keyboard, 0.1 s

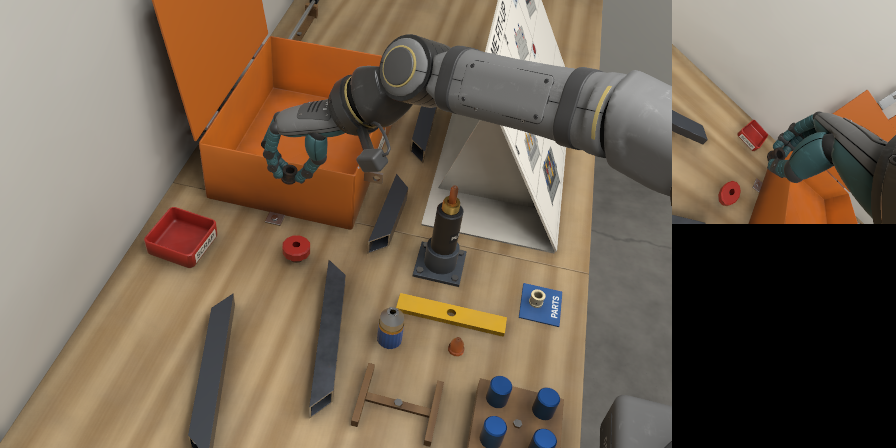R -39 570 646, -16 98 7, -93 -17 34, 11, tips 13 27 104, 20 52 105, 6 51 105. Base. Camera 1608, 2 71 70, 100 -3 0

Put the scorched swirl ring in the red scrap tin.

> a22 f1 w6 e1 j1 x11
